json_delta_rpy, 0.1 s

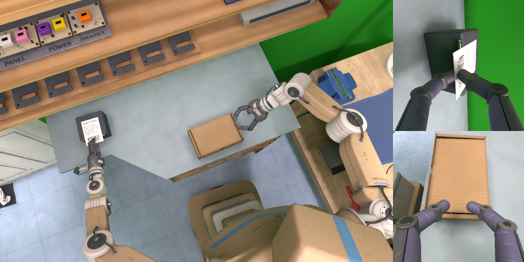R 475 -92 1003, -5 64 -77, 100 8 0, 24, tips 0 -21 146, 0 19 146. L 598 523 958, 91 -1 -41, 41 -1 91, 0, tips 0 6 146, 0 -6 146. Base. Camera 239 185 2087, 23 -9 -97, -32 -95 1

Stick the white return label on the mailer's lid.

{"right": {"position": {"x": 0.4, "y": -0.1, "z": -0.1}}, "left": {"position": {"x": -8.3, "y": 0.6, "z": 2.3}}}
